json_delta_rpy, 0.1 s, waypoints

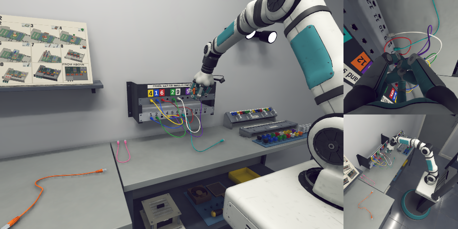R 735 -79 1132, 34 5 -94, -33 94 -7, 5, tips 0 0 141, -14 5 115, 4 13 139, -8 17 141, 20 7 90. Base. Camera -78 449 1308, 87 -40 -27, -41 -91 2

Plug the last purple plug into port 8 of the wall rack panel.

{"arm": {"position": {"x": 29.5, "y": 2.0, "z": -10.0}, "rotation": {"roll": 0.1, "pitch": 0.1, "yaw": -1.6}, "grip": 0.00, "thumb": {"thumb_x": 0.0, "thumb_y": 15.2, "thumb_z": -12.6}, "index": {"index_x": -4.5, "index_y": 1.3, "index_z": -7.5}, "middle": {"middle_x": -4.8, "middle_y": -14.5, "middle_z": -10.8}, "ring": {"ring_x": 5.4, "ring_y": -13.8, "ring_z": -9.1}, "little": {"little_x": -0.7, "little_y": -0.8, "little_z": 3.6}}, "base": {"forward": 0.0, "left": -0.4, "turn_left": 0.0}}
